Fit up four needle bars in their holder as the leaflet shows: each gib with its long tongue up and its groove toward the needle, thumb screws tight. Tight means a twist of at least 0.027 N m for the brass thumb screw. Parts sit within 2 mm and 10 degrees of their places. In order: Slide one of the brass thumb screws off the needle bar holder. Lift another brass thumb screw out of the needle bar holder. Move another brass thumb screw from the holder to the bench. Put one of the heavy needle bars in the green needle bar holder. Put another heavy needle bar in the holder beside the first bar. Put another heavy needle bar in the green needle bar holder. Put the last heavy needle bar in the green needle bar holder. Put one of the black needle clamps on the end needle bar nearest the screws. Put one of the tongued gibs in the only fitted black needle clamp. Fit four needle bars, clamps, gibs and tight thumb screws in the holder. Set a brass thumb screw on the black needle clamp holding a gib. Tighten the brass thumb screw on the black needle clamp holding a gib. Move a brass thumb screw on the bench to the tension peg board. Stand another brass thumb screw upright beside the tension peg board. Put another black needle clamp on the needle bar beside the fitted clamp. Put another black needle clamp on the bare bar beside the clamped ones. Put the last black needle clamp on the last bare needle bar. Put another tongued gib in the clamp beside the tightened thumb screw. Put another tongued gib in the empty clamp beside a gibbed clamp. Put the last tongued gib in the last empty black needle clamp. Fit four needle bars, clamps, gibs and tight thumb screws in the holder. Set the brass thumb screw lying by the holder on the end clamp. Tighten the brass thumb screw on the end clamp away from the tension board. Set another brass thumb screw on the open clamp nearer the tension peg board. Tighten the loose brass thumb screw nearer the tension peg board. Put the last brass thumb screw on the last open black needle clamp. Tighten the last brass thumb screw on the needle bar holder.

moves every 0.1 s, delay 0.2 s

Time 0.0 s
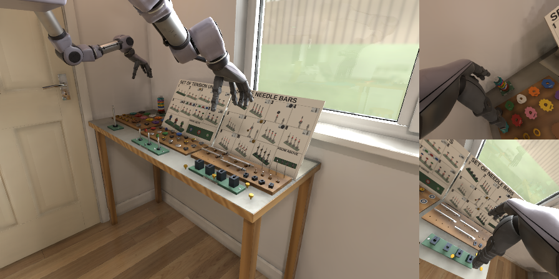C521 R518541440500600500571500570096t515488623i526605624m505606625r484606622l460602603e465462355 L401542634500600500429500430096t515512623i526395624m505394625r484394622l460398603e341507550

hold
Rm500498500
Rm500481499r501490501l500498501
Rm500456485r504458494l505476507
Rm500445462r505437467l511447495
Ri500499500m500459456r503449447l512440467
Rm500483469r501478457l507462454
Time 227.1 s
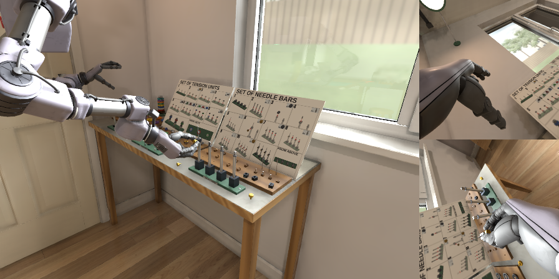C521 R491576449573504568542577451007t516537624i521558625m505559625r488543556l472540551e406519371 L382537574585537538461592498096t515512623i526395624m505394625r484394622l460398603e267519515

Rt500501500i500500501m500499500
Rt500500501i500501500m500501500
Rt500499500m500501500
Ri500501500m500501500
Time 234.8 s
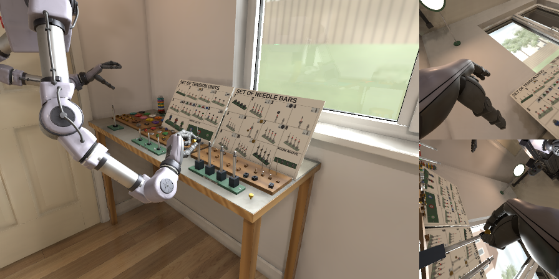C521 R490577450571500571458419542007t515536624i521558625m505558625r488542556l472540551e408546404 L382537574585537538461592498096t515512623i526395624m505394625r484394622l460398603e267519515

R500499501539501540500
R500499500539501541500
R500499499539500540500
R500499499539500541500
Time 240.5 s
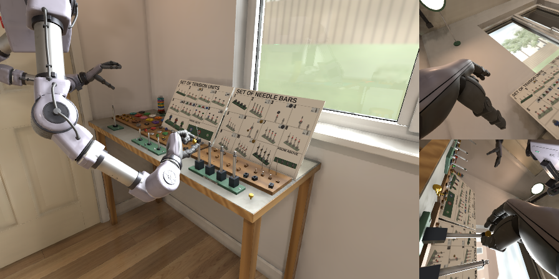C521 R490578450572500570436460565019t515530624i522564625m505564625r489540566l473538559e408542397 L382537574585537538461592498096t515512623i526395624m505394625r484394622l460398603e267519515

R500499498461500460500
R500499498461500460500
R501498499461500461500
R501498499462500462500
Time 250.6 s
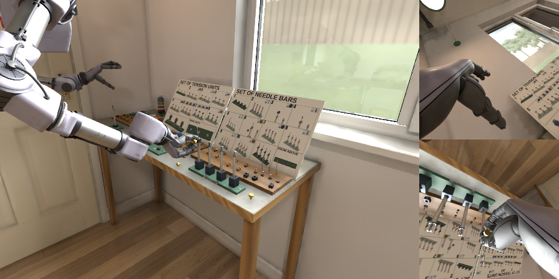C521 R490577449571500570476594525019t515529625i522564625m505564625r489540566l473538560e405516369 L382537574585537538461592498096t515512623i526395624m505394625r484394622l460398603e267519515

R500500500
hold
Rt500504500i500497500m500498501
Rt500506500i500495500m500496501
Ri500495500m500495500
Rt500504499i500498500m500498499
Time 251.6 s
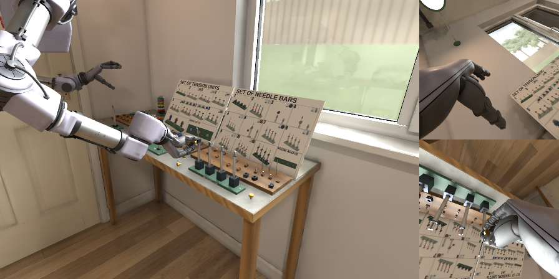C521 R490577449571500570476594525009t515535624i522560625m505559625r489540565l473538559e405515368 L382537574585537538461592498096t515512623i526395624m505394625r484394622l460398603e267519515

R500501500518500518500t501506498m500497499r500500497l500500498
R500501500527500528500t501508498i500495499l500500498
R500501500533500534500t502509498r500500497l500500498
R500501500536500537500m500497499l500500498
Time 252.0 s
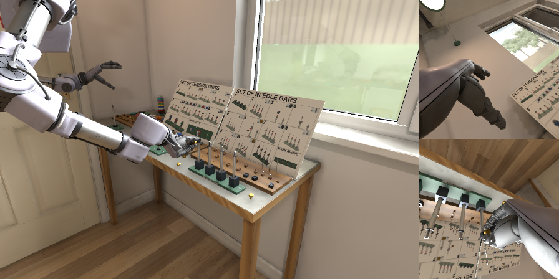C521 R490577449571500570464585537009t515535624i522559625m505558625r489540561l473538556e405516369 L382537574585537538461592498096t515512623i526395624m505394625r484394622l460398603e267519515

R499501501536500536500i500495498r500501497l500501498
R499501501536500537500t502507498i500496498m500498499l500501498
R499500501536500537500t501505499i500497499m500499500r500502499
R499500501536500537500t501504499r500501501l500501500
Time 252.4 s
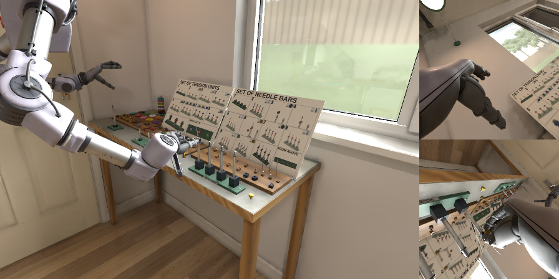C521 R490577449571500570433531568008t515536624i521559626m505558625r488541558l473538554e407527378 L382537574585537538461592498096t515512623i526395624m505394625r484394622l460398603e267519515

R499500502536500537500i500498500r500500502l500500501
R499500502536500537500t501503499r500499503l500500502
R499500501536501536500t501502499m500500499r500499503l500499502
R500500501535501536500r500499503l500499503
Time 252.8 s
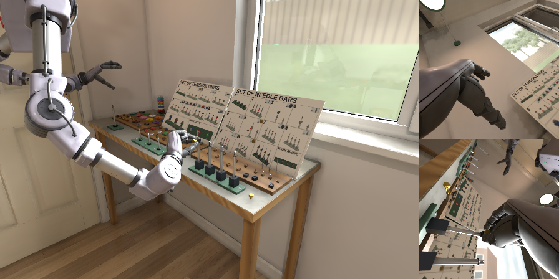C521 R490577449571500570436458564009t515535625i522560626m505558625r488542558l473539553e408540394 L382537574585537538461592498096t515512623i526395624m505394625r484394622l460398603e267519515

R500500501536500537500i500498499
R500500501536500537500t501504499i500497499m500499500r500500502
R499500501535501536500t501507499i500496499m500498500r500501500
R499499500536501537500t501509498m500497500r500501498l500501498
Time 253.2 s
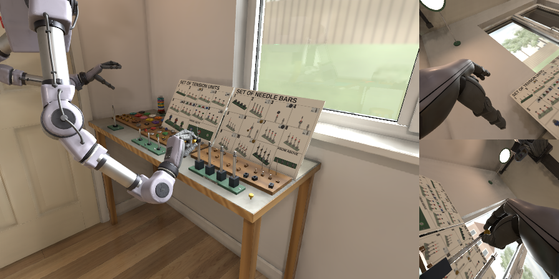C521 R490577450571500571474407527009t515534624i522559626m505559624r489541562l473538556e406547407 L382537574585537538461592498096t515512623i526395624m505394625r484394622l460398603e267519515

R499499500534501536500i500496498
R500500500527500529500t501506498i500497499m500499499r500500497l500500498
R500500500521500522500t502504499m500499499l500500499
R500499500518501519500t502503499i500498499r500499500
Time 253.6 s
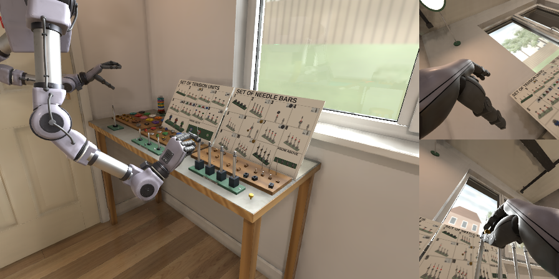C521 R490577450571500571523406477008t515535625i521559626m505558625r488542561l473539555e393549411 L382537575585537538461592498096t515512623i526395624m505394625r484394622l460398603e267519515

R499499500518501519500t502503499r500500502l500500501
R500500500517500519500i500499500m500499500l500500502
R501500499517500518500t501505499i500499500m500497499r500500502
R500500499518500518500
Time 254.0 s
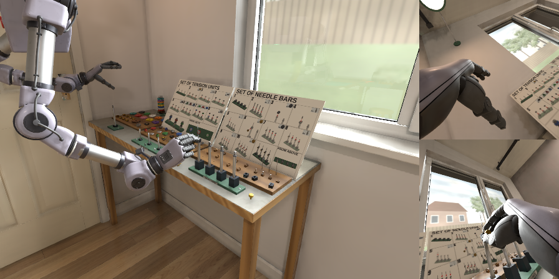C521 R490576450571499570548427451009t515535625i521558625m505559625r488541560l473538554e384548410 L382537574585537538461592498096t515512623i526395624m505394625r484394622l460398603e267519515

R500500500517501519500r500500499l500500499
R500499500517500519500t501504499r500500499
R500499499517500519500
R500500499518500518500t501503499
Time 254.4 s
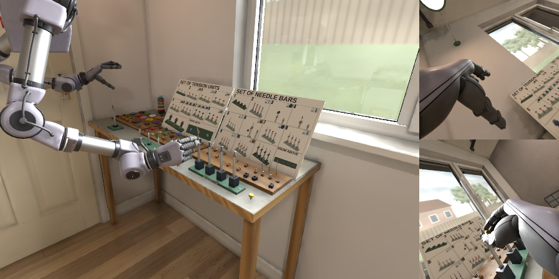C521 R490576450571499570563457436008t515535625i521558625m505560625r489541561l473539556e378546407 L382537575585537538461592498096t515512623i526395624m505394625r484394622l460398603e267519515

R501500499518500518500m500497499
R501500499518500519500r500500501l500500501
R500500500517499519500
R500500501518499519500
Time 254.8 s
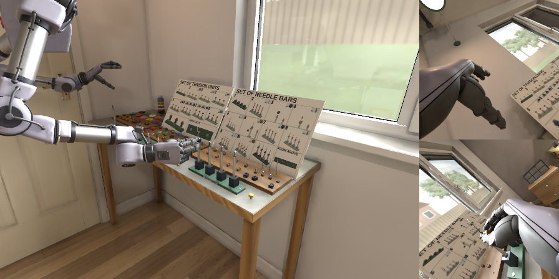C521 R490576449571499570570493429009t515535625i521558625m505560625r488541561l473538555e378542398 L382537575585537538461592498096t515512623i526395624m505394625r484394622l460398603e267519515

R501501501518499519500m500496498
R501500501518500519500
R501500500518500519500t500504499
R501501500517499519500t500505499
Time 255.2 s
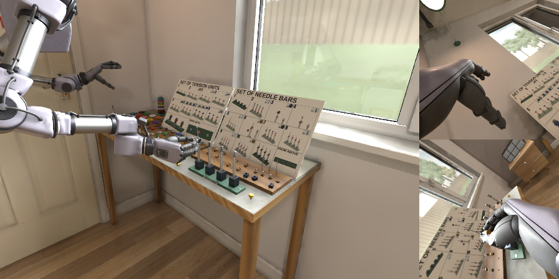C521 R490576450571499570567529432008t515535625i521558625m505560625r489541561l473538556e385535386 L382537574585537538461592498096t515512623i526395624m505394625r484394622l460398603e267519515

R501501500518499519500i500499500r500500499l500500499
R502500500518499519500t501505499
R501500500515500516500
R501500500508500509500t502504499m500498499
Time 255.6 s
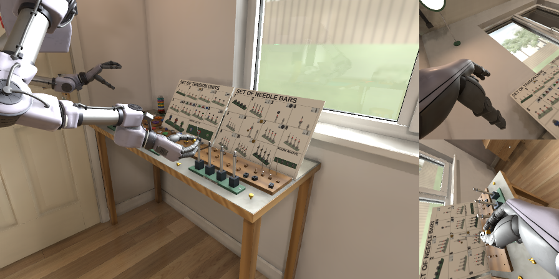C521 R490576450571499570555562444008t515535625i521558625m505559625r489541561l473538555e397526376 L382537574585537538461592498096t515512623i526395624m505394625r484394622l460398603e267519515

Rt501503499
Rt501502499r500500501l500500501
Ri500500499m500498500r500500502l500500502
Rt500503499
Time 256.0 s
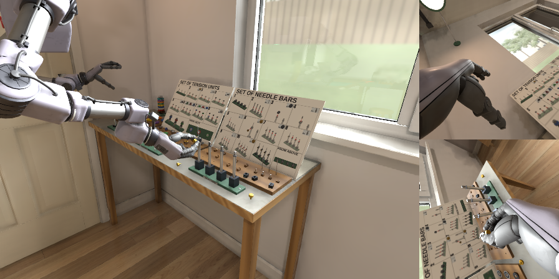C521 R491576450572500570545577454008t515535625i521557625m505559625r488541561l473538555e404520371 L382537574585537538461592498096t515512623i526395624m505394625r484394622l460398603e267519515

Rt500502500i500500501m500499500r500499500l500499500
Rt500500501i500500501m500500499r500500499l500500499
Rt500499500m500501499
Ri500501500
Rt500499499m500501500
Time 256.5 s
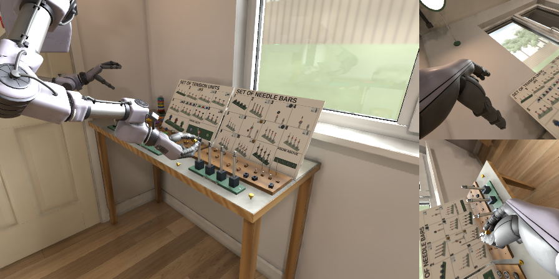C521 R491576450571500570545576454010t515534625i521558626m505560625r489541561l473538556e404520371 L382537574585537538461592498096t515512623i526395624m505394625r484394622l460398603e267519515

Rt500499500i500502500m500502501
Rt500496500i500504499m500505500
Ri500505500m500504500r500500501l500500501
Rm500502500r500499503l500499502
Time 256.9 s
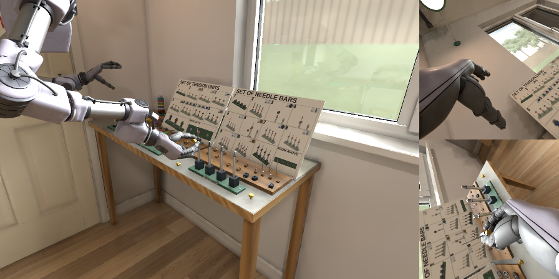C521 R491576450571500570545576454013t515532625i522559626m505562625r489541561l473538555e404520371 L382537574585537538461592498096t515512623i526395624m505394625r484394622l460398603e267519515

Rr500499504l500499503
Ri500501500
Rr500500502l500500502
R499500499
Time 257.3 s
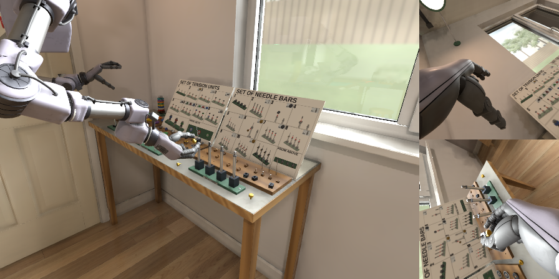C521 R491576450571500570545576454020t515529625i522564626m505565625r489540565l473537558e404520371 L382537574585537538461592498096t515512623i526395624m505394625r484394622l460398603e267519515

R497500498
R495500495
R494500493
R494498493
R495494493
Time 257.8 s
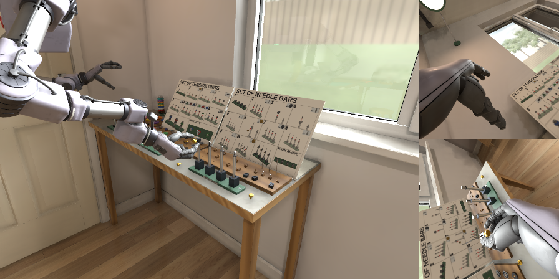C521 R490576449571500570545576454020t515529625i522564625m505565625r489540566l473538559e404519371 L382537574585537538461592498096t515512623i526395624m505394625r484394622l460398603e267519515

R498488494
R502483496
R505481500
R507485503
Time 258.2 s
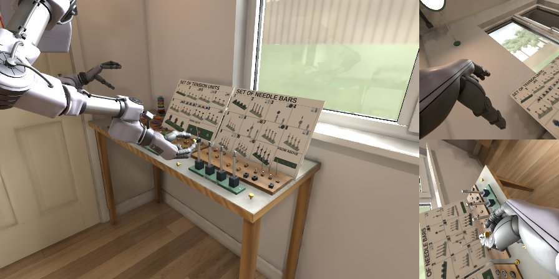C521 R487574446571500570545577454020t515529625i522564625m505565625r489540566l473538559e406513367 L382537574585537538461592498096t515512623i526395624m505394625r484394622l460398603e267519515

R508490505
R507494507
R505496506
hold
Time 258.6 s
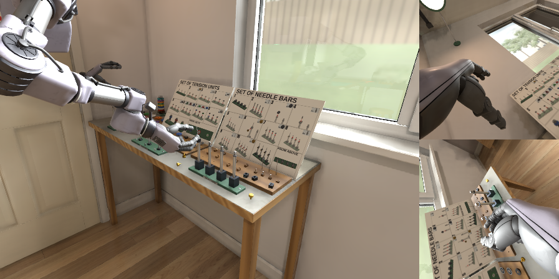C521 R490568447571500570545577454020t515529625i522564625m505565625r489540566l473538559e414507365 L382537574585537538461592498096t515512623i526395624m505394625r484394622l460398603e267519515

hold
hold
R501501500
R502501501
R504502502
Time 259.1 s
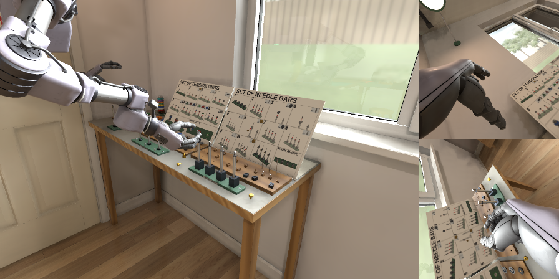C521 R491567448571500570545576454020t515529625i522564625m505565625r489540566l473538559e415508366 L382537574585537538461592498096t515512623i526395624m505394625r484394622l460398603e267519515

R505502502
R505502502
R504502502
R503501502
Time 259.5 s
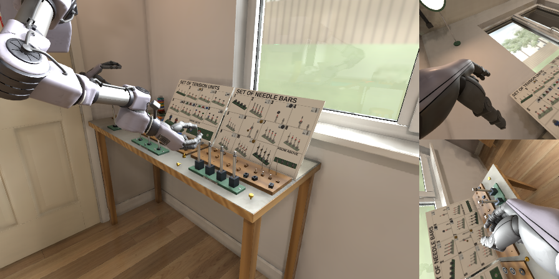C521 R493567449571500570545576454020t515529625i522564625m505565625r489540566l473538559e414510367 L382537574585537538461592498096t515512623i526395624m505394625r484394622l460398603e267519515

R502500502
R502500502
hold
hold
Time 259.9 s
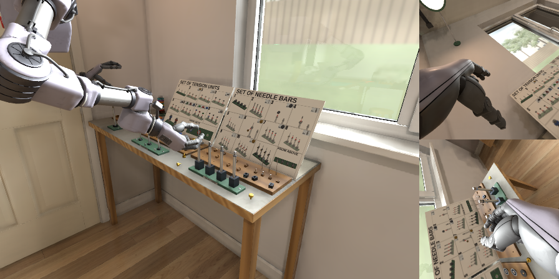C521 R494568450571500570545576454020t515529625i522564625m505565625r489540566l473538559e414511368 L382537574585537538461592498096t515512623i526395624m505394625r484394622l460398603e267519515

hold
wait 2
R499500499
R499500498
R498500497
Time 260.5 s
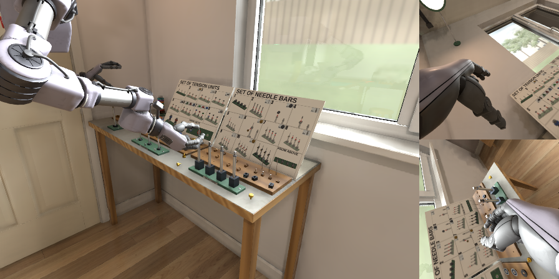C521 R495568450571500570545577454020t515529625i522564625m505565625r489540566l473538559e414512368 L382537574585537538461592498096t515512623i526395624m505394625r484394622l460398603e267519515

R496500496
R493500493
R490500490
R490500490
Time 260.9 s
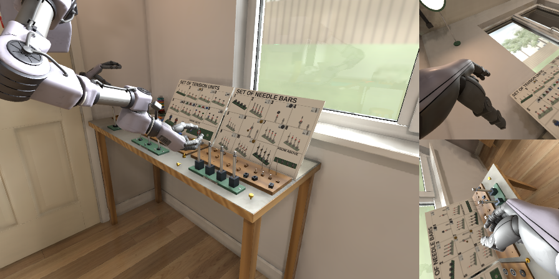C521 R493568448571500570545576454020t515529625i522564625m505565625r489540566l473538559e414510367 L382537574585537538461592498096t515512623i526395624m505394625r484394622l460398603e267519515

R492500492
hold
R499499499
hold
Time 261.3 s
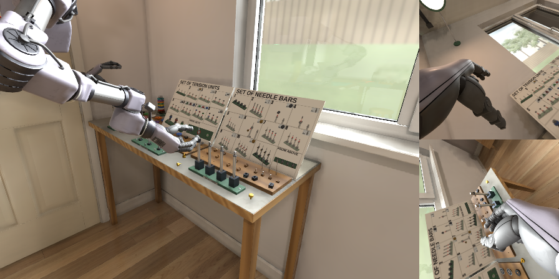C521 R489568445571500570545577454020t515529625i522564625m505565625r489540566l473538559e414505365 L382537574585537538461592498096t515512623i526395624m505394625r484394622l460398603e267519515

R500500500
R499501499
R495500495
R491500490
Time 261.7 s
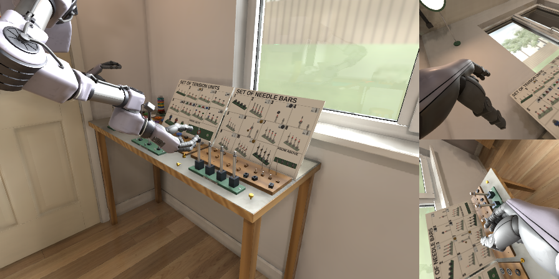C521 R489568445571500570545576454020t515529625i522564625m505565625r489540566l473538559e415505364 L382537574585537538461592498096t515512623i526395624m505394625r484394622l460398603e267519515

R486501485
R483500483
R485500485
R488500487
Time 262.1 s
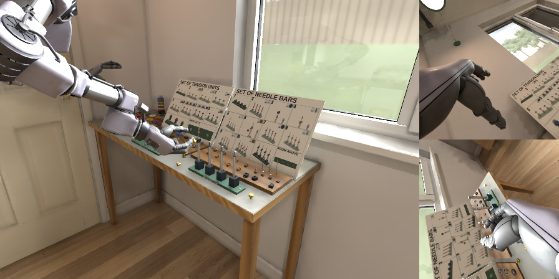C521 R485568440571500570545577454020t515529625i522564625m505565625r489540566l473538559e415500362 L382537574585537538461592498096t515512623i526395624m505394625r484394622l460398603e267519515

R493500493
hold
hold
B499500501
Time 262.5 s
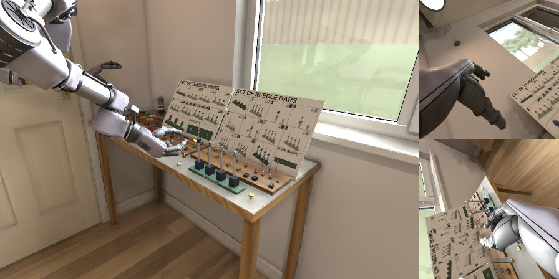C521 R480568436571500570545576454020t515529625i522564625m505565625r489540566l473538559e417494361 L382537574585537538461592498096t515512623i526395624m505394625r484394622l460398603e267519515

B495499508
B488499521
R499500499 B478498536
B469498550
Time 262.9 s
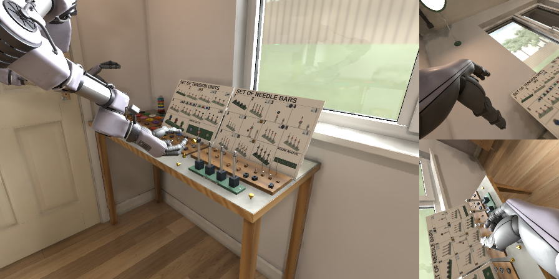C521 R481568437570500571546576455020t515529625i522564625m505565625r489540566l473538559e417495361 L380537574584537539461592498096t515512623i526395624m505394625r484394622l460398603e266519514

B463497561
B458495570
B455495574
B454495576
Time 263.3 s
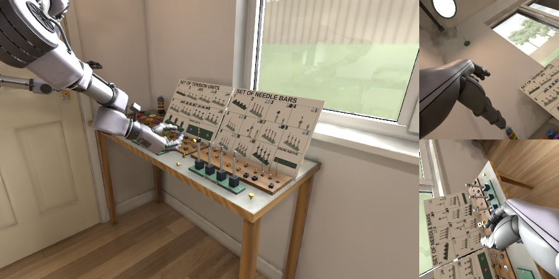C521 R475568448559500581552577462020t515529625i522564625m505565625r489540566l473538559e423495362 L355537568577537552461592492096t515512623i526395624m505394625r484394622l460398603e254519494

B456495573
B459495569
B464496561
B471497549
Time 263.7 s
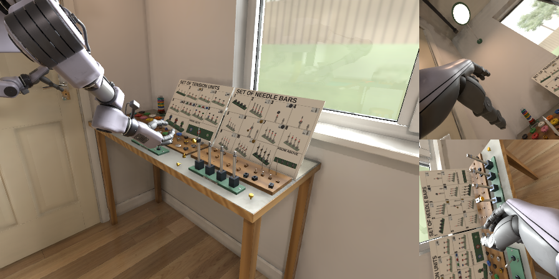C521 R466568462540500592559576474020t515529625i522564625m505565625r489540566l473538559e433495367 L322537553564537567464592484096t515512623i526395624m505394625r484394622l460398603e239519460

B479498534
B488499520
hold
hold
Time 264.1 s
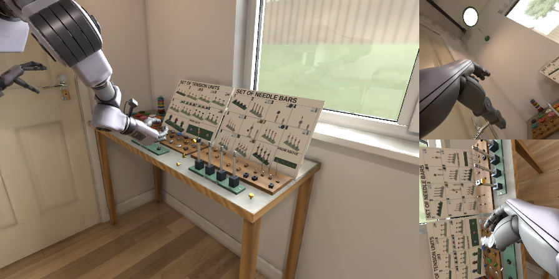C521 R459568468528500596562576482020t515529625i522564625m505565625r489540566l473538559e440495371 L304537540555537575467592479096t515512623i526395624m505394625r484394622l460398603e234519434

hold
hold
hold
hold
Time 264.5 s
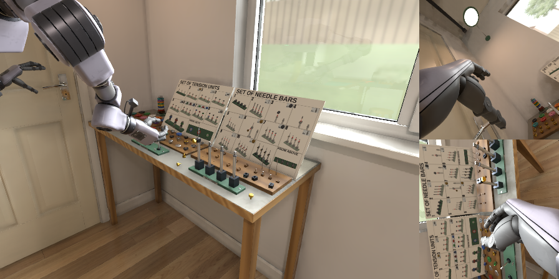C521 R459568469527500596562576483020t515529625i522564625m505565625r489540566l473538559e440495372 L304537540555537575467592479096t515512623i526395624m505394625r484394622l460398603e234519432

hold
Rt500497500i501505501m500497498
Rt500485502i502518503m500486488
Rt500471501i503527502m500479470
Rt500465499i503533498m500483457
Rt500473496i502523496m500496466
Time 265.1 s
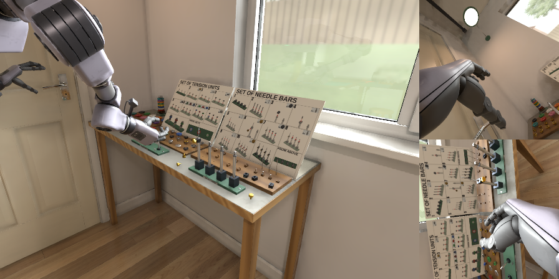C521 R458568469527500596562576483030t515520626i523577628m505555617r489540566l473538559e440495372 L304537540555537575467592479096t515512623i526395624m505394625r484394622l460398603e234519432

Rm500501482
Rm500501493
Rm500499497
Rt500499500
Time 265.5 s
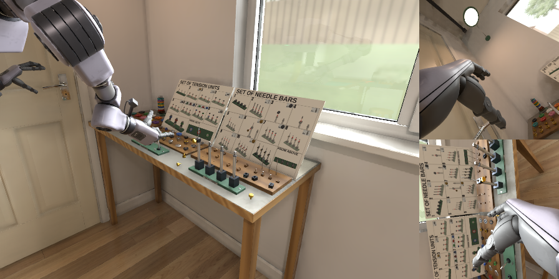C521 R458568469527500596562576483069t515489623i526602626m505544577r489540566l473538559e440495372 L304537540555537575467592479096t515512623i526395624m505394625r484394622l460398603e234519432

hold
hold
hold
R495500495
